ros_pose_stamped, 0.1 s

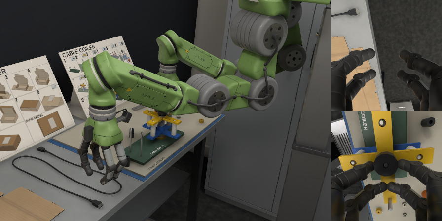R 414 -2 133, 0 0 -100, 98 -22 0, 32, tips 16 -24 147, 18 23 147, -18 8 141, -18 -7 142. L 336 565 202, 1 0 -100, -96 28 -1, 35, tips 18 25 147, 18 -25 147, -18 -25 147, -18 25 147. Base. Camera -95 1259 737, 34 -85 -41, -91 -40 7
right_pose: {position: {x: 0.4138, y: -0.0015, z: 0.1334}, orientation: {x: -0.780, y: -0.625, z: 0.000, w: 0.001}}
right_gripper: {position: 0.0318}
right_thumb: {thumb_x: 0.0164, thumb_y: -0.0244, thumb_z: 0.1465}
right_index: {index_x: 0.0184, index_y: 0.0234, index_z: 0.1467}
right_middle: {middle_x: -0.0184, middle_y: 0.0075, middle_z: 0.1415}
right_ring: {ring_x: -0.0184, ring_y: -0.0068, ring_z: 0.1417}
left_pose: {position: {x: 0.3360, y: 0.5654, z: 0.2024}, orientation: {x: -0.598, y: 0.802, z: -0.003, w: 0.003}}
left_gripper: {position: 0.0347}
left_thumb: {thumb_x: 0.0182, thumb_y: 0.0255, thumb_z: 0.1467}
left_index: {index_x: 0.0184, index_y: -0.0253, index_z: 0.1467}
left_middle: {middle_x: -0.0184, middle_y: -0.0248, middle_z: 0.1466}
left_ring: {ring_x: -0.0184, ring_y: 0.0249, ring_z: 0.1465}
base: {forward: 0.0000, left: 0.0000, turn_left: 0.000}

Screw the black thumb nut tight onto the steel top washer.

right_pose: {position: {x: 0.4132, y: -0.0021, z: 0.1338}, orientation: {x: -0.782, y: -0.623, z: 0.000, w: 0.000}}
right_gripper: {position: 0.0348}
right_thumb: {thumb_x: 0.0164, thumb_y: -0.0264, thumb_z: 0.1465}
right_index: {index_x: 0.0184, index_y: 0.0254, index_z: 0.1467}
right_middle: {middle_x: -0.0184, middle_y: 0.0089, middle_z: 0.1415}
right_ring: {ring_x: -0.0184, ring_y: -0.0082, ring_z: 0.1417}
left_pose: {position: {x: 0.3362, y: 0.5653, z: 0.2024}, orientation: {x: -0.598, y: 0.802, z: -0.002, w: 0.003}}
left_gripper: {position: 0.0352}
left_thumb: {thumb_x: 0.0181, thumb_y: 0.0253, thumb_z: 0.1466}
left_index: {index_x: 0.0184, index_y: -0.0255, index_z: 0.1465}
left_middle: {middle_x: -0.0184, middle_y: -0.0242, middle_z: 0.1465}
left_ring: {ring_x: -0.0184, ring_y: 0.0244, ring_z: 0.1467}
base: {forward: -0.0001, left: 0.0000, turn_left: 0.000}
